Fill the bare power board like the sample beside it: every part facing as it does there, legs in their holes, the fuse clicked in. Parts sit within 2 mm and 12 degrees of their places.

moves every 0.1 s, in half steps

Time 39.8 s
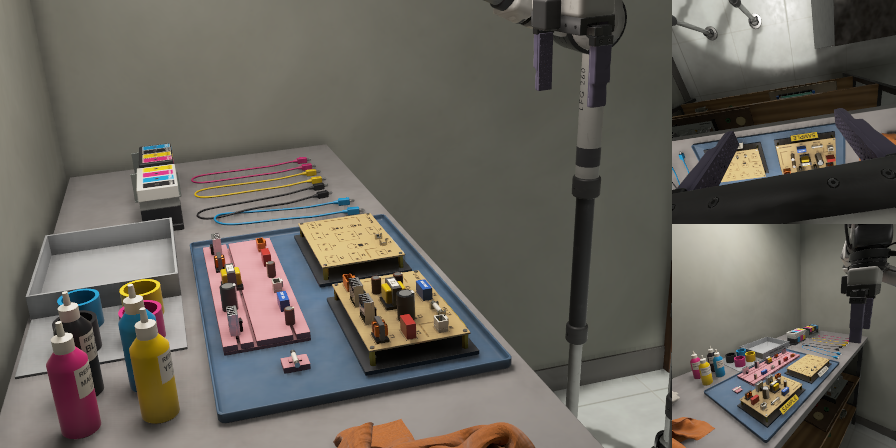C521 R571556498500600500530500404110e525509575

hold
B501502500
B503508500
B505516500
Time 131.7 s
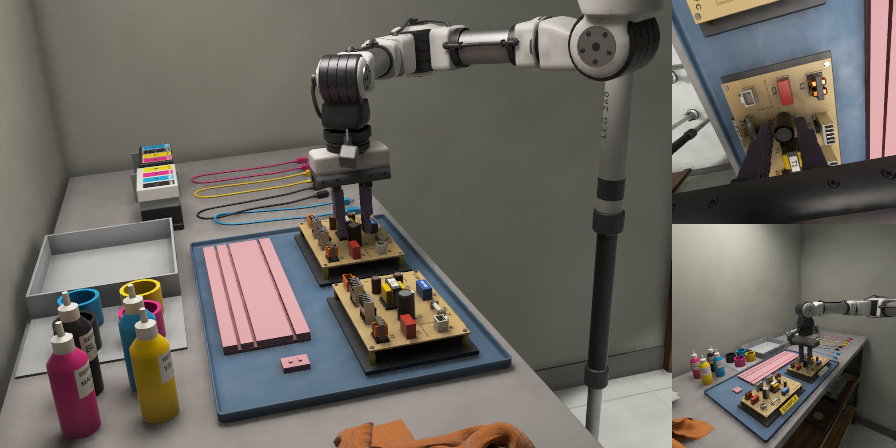C521 R500609527500600500403500477027e533556611

R502488499
R503470497
R508442492
R515420489500500500540e493458494
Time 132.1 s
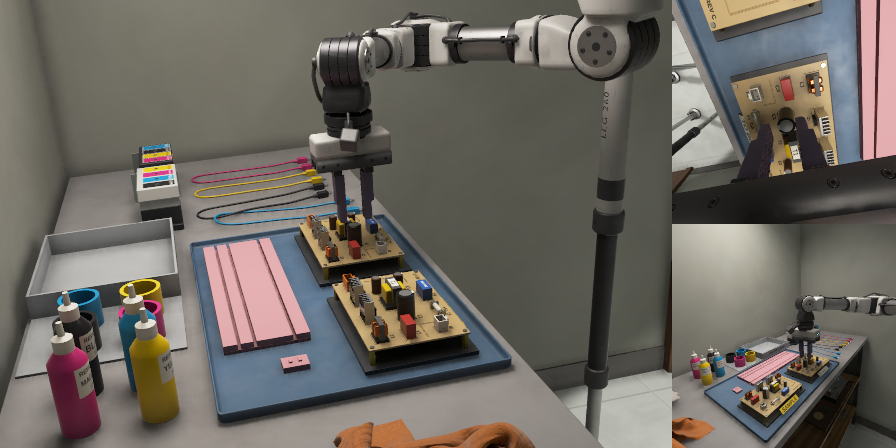C521 R501601526500600500403500477027e533553610

R522404486500500500540
R523400483500500500540e498408490
R525410483500500500540e500412489
R522428484500500500540e504420490
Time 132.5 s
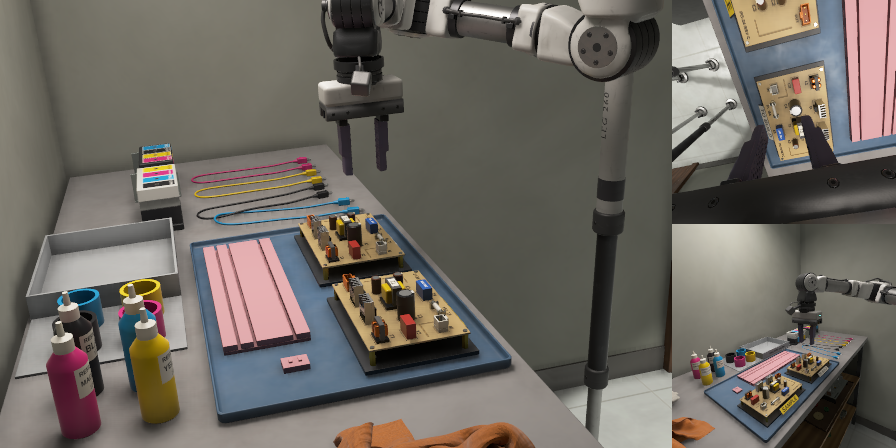C521 R506582522500600500403500477047e532538609

R519460488500500500540e506444493
R512492493500500500540e507462495
R507504495499500498540e504484498
R502504499499500498540
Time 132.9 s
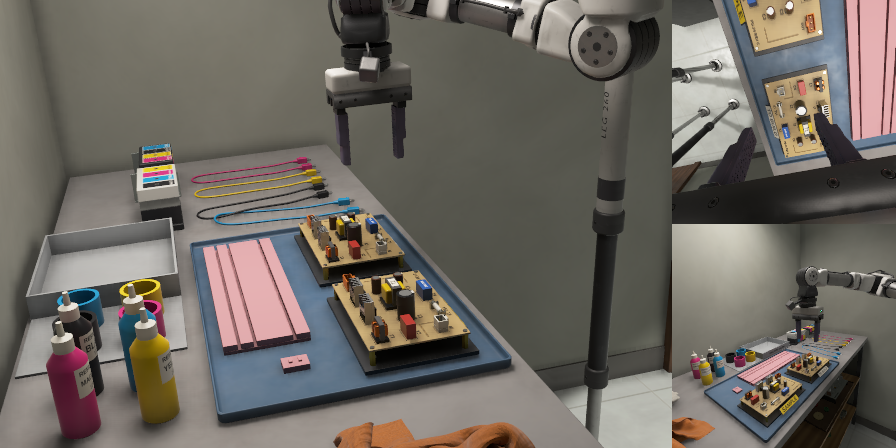C521 R508579521500600500403500476072e533530608

R500500500500500500540
R500500500500500500531
hold
hold
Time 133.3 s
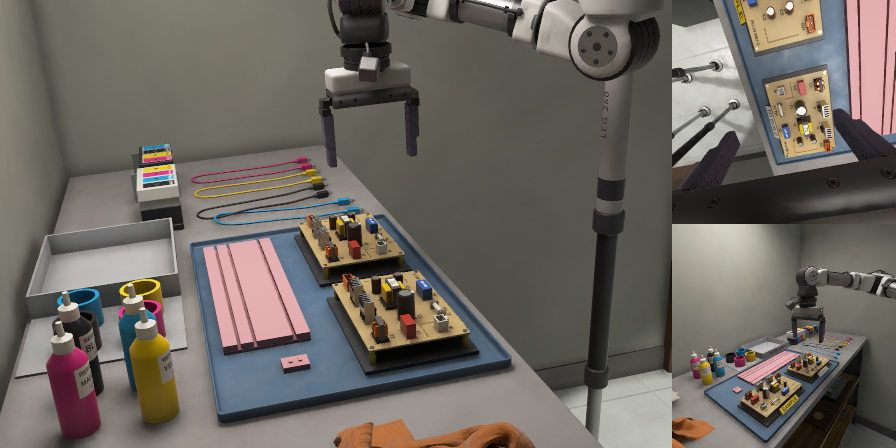C521 R508579521500600500403500476107e533530608

hold
hold
hold
hold
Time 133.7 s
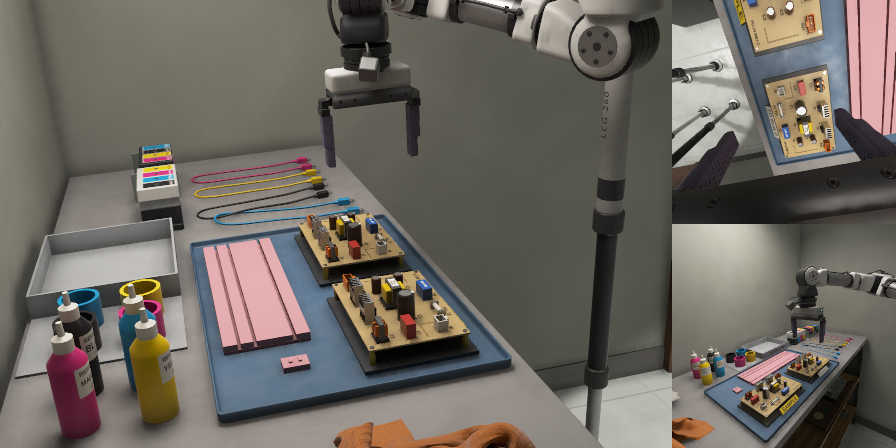C521 R508579521500600500403500476110e533530608

hold
hold
hold
hold
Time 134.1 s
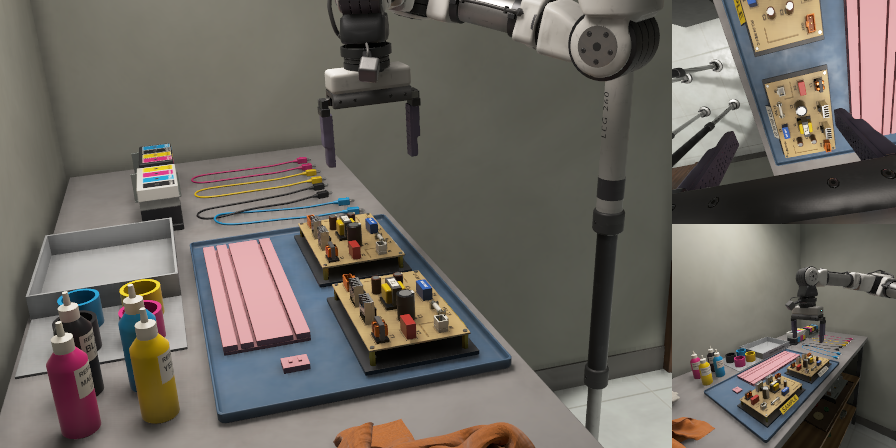C521 R508579521500600500403500476110e533530608

done
